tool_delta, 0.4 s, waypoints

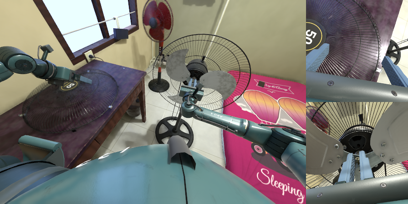R 229 366 479, 34 -3 94, 94 0 -34, 12. L -367 312 414, 14 79 59, 98 -4 -19, 110. Base. Head 11 49. Camera 1244, 0 75 66, 100 0 0

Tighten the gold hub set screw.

R501497504448499501515 L500500501 B500500500 E500499
